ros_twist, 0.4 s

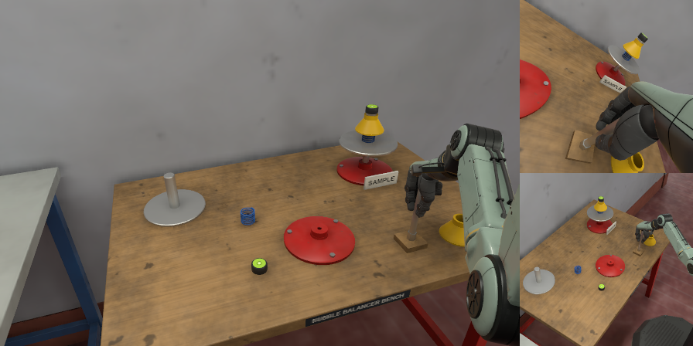R 492 -142 119, 0 0 -100, 99 -16 0, 6, tips 20 42 148, 31 67 150, 8 67 150, -13 48 74. Base. Camera -183 350 669, 85 -13 -51, -17 -99 -4

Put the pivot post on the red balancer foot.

twist: {linear: {x: 0.000, y: 0.000, z: 0.022}, angular: {x: 0.00, y: 0.00, z: 0.00}}
gripper: {position: 0.000}
thumb: {thumb_x: 0.000, thumb_y: 0.000, thumb_z: 0.000}
index: {index_x: 0.000, index_y: 0.000, index_z: 0.000}
middle: {middle_x: 0.000, middle_y: 0.000, middle_z: 0.000}
ring: {ring_x: 0.000, ring_y: 0.003, ring_z: -0.011}
cmd_vel: {linear: {x: 0.000, y: 0.000}, angular: {z: 0.000}}
